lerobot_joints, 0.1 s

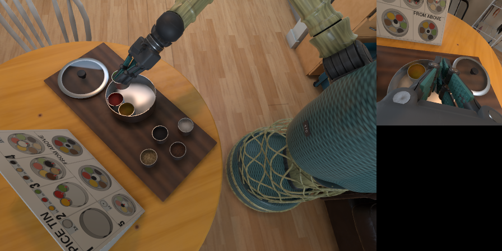R joints 119 48 60 106 76 27 38, 880 -131 921, 67 47 -57, 57 -82 0, 2. Torso joints 430. Base. Camera 716 297 1551, -9 -38 -92, -99 -1 10
{"j1.pos": 119.3, "j2.pos": 47.9, "j3.pos": 60.0, "j4.pos": 106.4, "j5.pos": 75.6, "j6.pos": 27.4, "j7.pos": 38.0, "grip.pos": 2, "t1.pos": 430.3, "forward.pos": 0.0, "left.pos": 0.0, "turn_left.pos": 0.0}

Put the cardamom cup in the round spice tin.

{"j1.pos": 119.3, "j2.pos": 47.7, "j3.pos": 59.5, "j4.pos": 104.4, "j5.pos": 79.3, "j6.pos": 26.4, "j7.pos": 33.8, "grip.pos": 0, "t1.pos": 430.2, "forward.pos": 0.2, "left.pos": 0.0, "turn_left.pos": 0.0}
